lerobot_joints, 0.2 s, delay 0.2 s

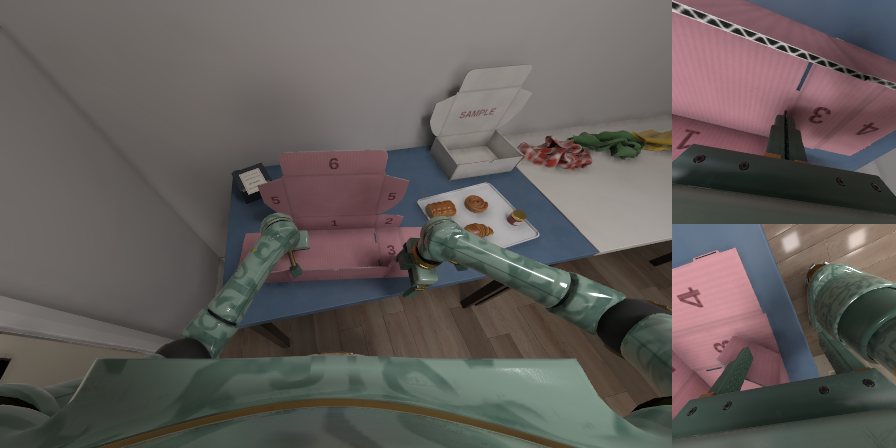R joints 31 44 -60 110 79 -95 -8, 349 -191 56, 1 14 -99, -100 -2 -1, 92. L joints 14 6 -28 94 30 -101 67, 453 133 36, 35 4 -94, -13 99 0, 2. Torso joints 427. Base. Head 0 55. Camera 109 -1 654, 57 0 -82, 0 -100 0
{"right_j1.pos": 31.2, "right_j2.pos": 44.2, "right_j3.pos": -59.6, "right_j4.pos": 109.6, "right_j5.pos": 78.6, "right_j6.pos": -95.5, "right_j7.pos": -7.9, "right_grip.pos": 84, "left_j1.pos": 14.5, "left_j2.pos": 6.2, "left_j3.pos": -28.5, "left_j4.pos": 93.7, "left_j5.pos": 30.0, "left_j6.pos": -100.7, "left_j7.pos": 67.4, "left_grip.pos": 2, "t1.pos": 427.1, "forward.pos": 0.0, "left.pos": 0.0, "turn_left.pos": 0.0, "pan.pos": 0.0, "tilt.pos": 55.0}

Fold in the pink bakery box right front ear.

{"right_j1.pos": 34.7, "right_j2.pos": 31.5, "right_j3.pos": -61.8, "right_j4.pos": 102.0, "right_j5.pos": 77.3, "right_j6.pos": -100.7, "right_j7.pos": -3.0, "right_grip.pos": 84, "left_j1.pos": 14.8, "left_j2.pos": 6.1, "left_j3.pos": -28.5, "left_j4.pos": 92.3, "left_j5.pos": 30.4, "left_j6.pos": -100.1, "left_j7.pos": 67.0, "left_grip.pos": 0, "t1.pos": 426.5, "forward.pos": 0.0, "left.pos": 0.1, "turn_left.pos": 0.0, "pan.pos": -0.1, "tilt.pos": 55.0}
